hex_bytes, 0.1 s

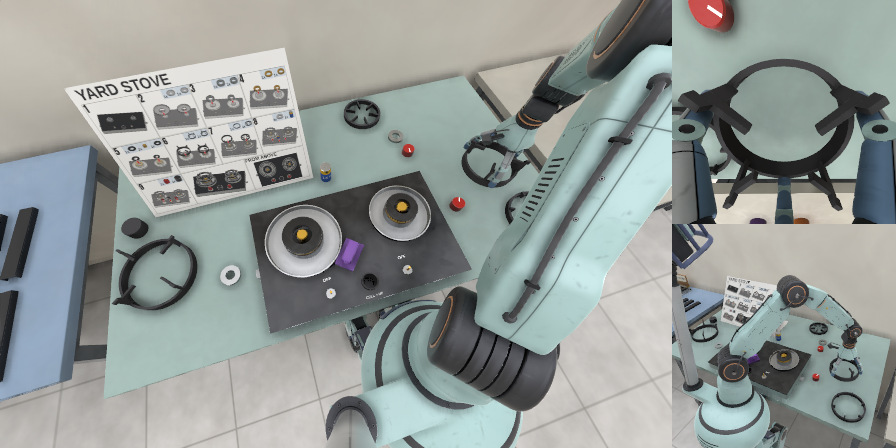R 460 592 471, 1 100 1, 23 -1 97, 142, tips 0 -83 146, 70 41 146, -69 41 146. Base. Head -17 66. Camera 664, 0 91 41, 100 0 0

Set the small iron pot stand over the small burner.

8C47527A880080080011F80081080180D7F28017F47EE80A800800800800800
